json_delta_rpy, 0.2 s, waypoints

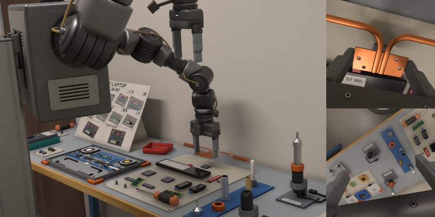R 370 -114 1291, 0 0 -100, 0 100 0, 110. L 615 290 863, 0 0 -100, 34 -94 0, 83. Base. Camera -189 -1300 1457, 37 90 -23, 92 -39 -6

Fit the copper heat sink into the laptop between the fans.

{"right": {"position": {"x": -0.5, "y": 0.0, "z": 0.1}}, "left": {"position": {"x": -18.2, "y": -8.9, "z": 0.8}, "rotation": {"roll": 0.0, "pitch": -0.1, "yaw": 0.0}, "grip": 0.70}}
